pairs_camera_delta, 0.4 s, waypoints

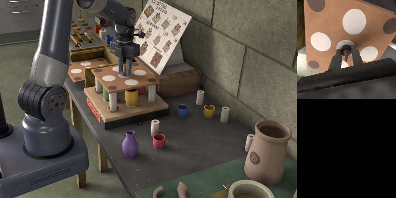R -95 -111 1408, -3 87 49, 85 28 -44, 27. Base. Camera 760, 3 -87 -49

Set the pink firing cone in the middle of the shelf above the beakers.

position x=+0 y=+5 z=+2 grip=+18 | base forward=+0 left=+0 turn_left=+0.0
